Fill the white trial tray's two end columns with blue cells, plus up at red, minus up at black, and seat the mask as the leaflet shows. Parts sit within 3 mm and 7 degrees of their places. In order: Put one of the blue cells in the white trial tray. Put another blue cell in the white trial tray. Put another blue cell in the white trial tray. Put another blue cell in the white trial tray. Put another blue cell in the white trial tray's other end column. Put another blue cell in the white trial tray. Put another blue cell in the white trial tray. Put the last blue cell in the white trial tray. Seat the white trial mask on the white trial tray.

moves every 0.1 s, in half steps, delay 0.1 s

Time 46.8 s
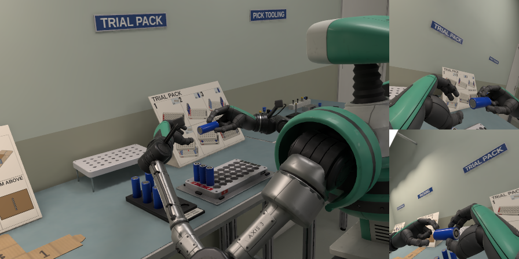C516 R513582530420528447442442557018t515530624i524563625m506563625r490541557l478541552e639626545 L488586516559544567546550426030t514476624i524430625m506430625r490460561l478460554e502616401

R499504493544476485500 L465526520479516552500t501501500r500500502l501501504
R497506492547476484500 L464526517479516552500r500500502
R498506490547474484500 L467528516480516551500r500500502
R499506486550474483500 L466528518480514551500r500500502l500500501
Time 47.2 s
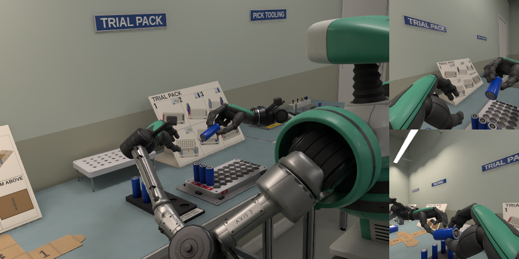C516 R513585529432551447429436529018t515530624i524563625m506563625r490542556l478542551e639609559 L480593519546572552518550415032t515476624i524430625m506430625r490460564l479461559e496609409

R499506486550474483500 L467528519479514552500
R497506485550474483500 L467528519479516552500
R496506482548474482500 L468528517481516553500
R496508482549474480500 L468530517482516552500
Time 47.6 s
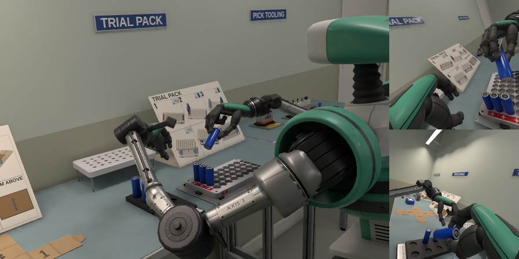C516 R513588526448575458420440493018t515530624i524563625m506563625r490542556l478542551e632600563 L473600523521591537492539408032t515477624i524430625m506430625r490460565l478461559e491602417

R496508482550474483500 L470530518480516551500
R498508483550474483500 L467532519479516552500
R498510483548474482500 L470530518482516552500
R496512482548476482500 L471532516481514549500
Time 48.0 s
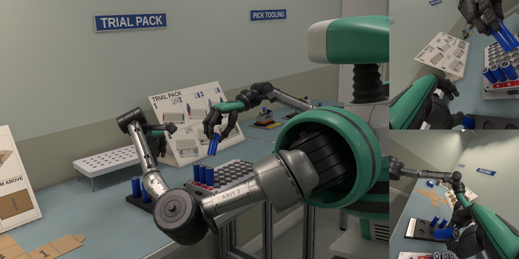C516 R513591524464591479418458461018t515530624i524563625m506563625r490542556l478542551e622592564 L465607526491597523471519406032t515477624i524430625m506430625r490460566l478461559e490598424

R497522480550476483500 L476526512485512542500
R498534478550474483500 L483520511488510532500
R499554481545476483500 L490510506494506520500
R497576485539480487500 L496504503
